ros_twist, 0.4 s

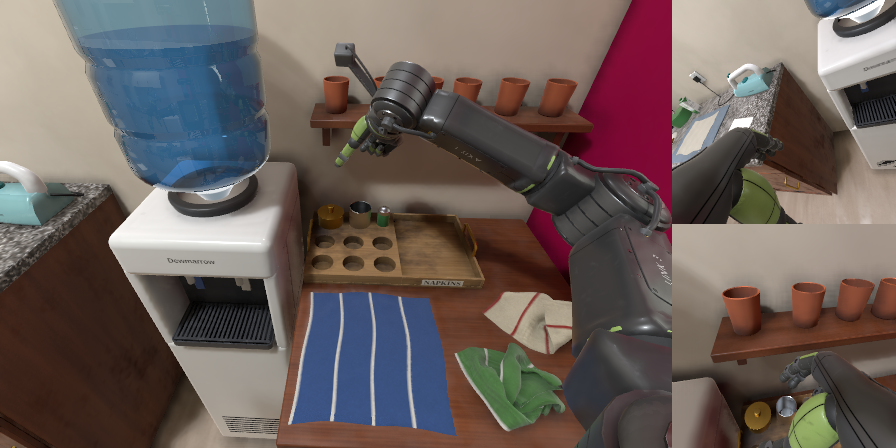R 590 -337 283, 50 30 -81, 52 -86 1, 71, tips 15 4 125, 24 90 126, 6 90 125, -10 40 66, -22 39 60. L 427 284 255, 0 0 -100, -100 0 0, 96, tips 15 12 123, 21 -106 124, 4 -106 125, -13 -107 122, -28 -104 102. Base. Head -28 38. Camera 99 -40 553, 69 -37 -62, -47 -88 0

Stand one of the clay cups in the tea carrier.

right_twist: {linear: {x: 0.039, y: 0.014, z: 0.163}, angular: {x: 0.03, y: -0.03, z: -0.23}}
right_gripper: {position: 0.073}
right_thumb: {thumb_x: 0.000, thumb_y: 0.000, thumb_z: 0.000}
right_index: {index_x: 0.000, index_y: 0.000, index_z: 0.000}
right_middle: {middle_x: 0.000, middle_y: 0.000, middle_z: 0.000}
right_ring: {ring_x: 0.000, ring_y: 0.000, ring_z: 0.000}
right_little: {little_x: 0.000, little_y: 0.000, little_z: 0.000}
left_twist: {linear: {x: 0.000, y: 0.000, z: 0.000}, angular: {x: 0.00, y: 0.00, z: 0.00}}
left_gripper: {position: 0.096}
left_thumb: {thumb_x: 0.000, thumb_y: 0.000, thumb_z: 0.000}
left_index: {index_x: 0.000, index_y: 0.000, index_z: 0.000}
left_middle: {middle_x: 0.000, middle_y: 0.000, middle_z: 0.000}
left_ring: {ring_x: 0.000, ring_y: 0.000, ring_z: 0.000}
left_little: {little_x: 0.000, little_y: 0.000, little_z: 0.000}
cmd_vel: {linear: {x: 0.000, y: 0.000}, angular: {z: 0.000}}
head: {pan: 0.00, tilt: 0.00}
